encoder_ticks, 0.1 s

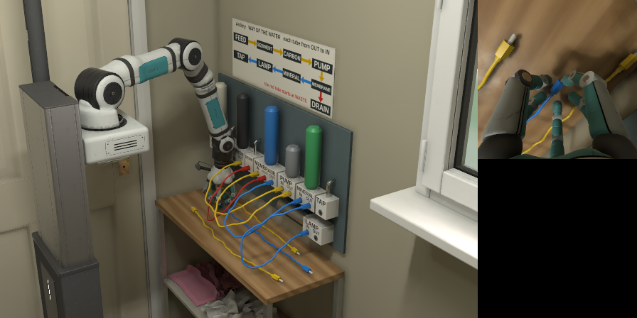R joints -17 77 82 22 20 14, 574 197 833, 0 14 -99, 95 -30 -4, 41, tips 0 -29 147, 27 -9 147, 17 23 147, -17 23 146, -27 -9 147. Torso joints 935. Base. Camera -578 -1834 1956, 48 79 -38, 85 -52 -1
1850,2921,2978,2300,2281,2208,41,0,-29,147,27,-9,147,17,23,147,-17,23,146,-27,-9,147,935,0,0,2048

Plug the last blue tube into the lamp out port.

1852,2940,2962,2303,2278,2200,41,0,-29,146,26,-9,146,17,23,147,-17,23,147,-26,-9,147,935,0,0,2048
